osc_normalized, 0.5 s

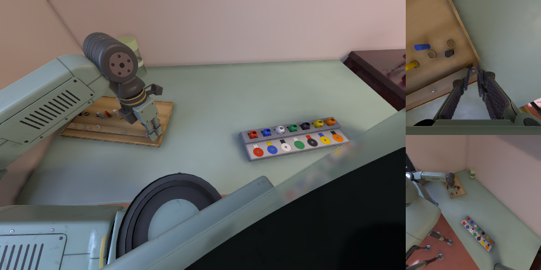R 528 4 45, 0 0 -100, -87 -49 0, 16. Base. Head -27 57. Camera 218 -32 427, 48 -24 -84, -45 -89 0

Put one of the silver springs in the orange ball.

[0.000, 0.000, 0.000, 0.000, 0.000, 0.000, 0.93, 0.000, 0.000, 0.000, 0.000, 0.000]
